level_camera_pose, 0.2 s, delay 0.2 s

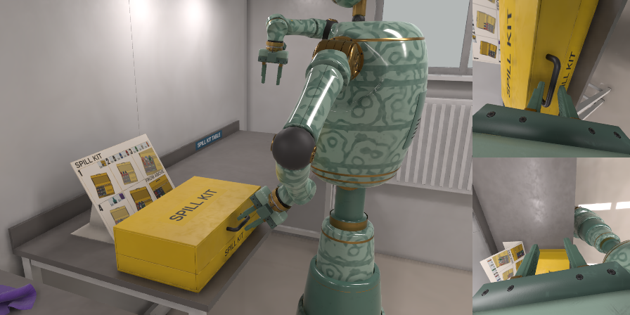R 136 191 1647, -9 100 4, 96 10 -26, 49. L 24 549 1121, -71 64 30, 58 77 -27, 27. Base. Camera 667, 0 30 96, 100 1 0
R534548662491600504596510474049 L506637530429564530558577473027 B500500500

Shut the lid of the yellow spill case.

L510631527432567530561574472036
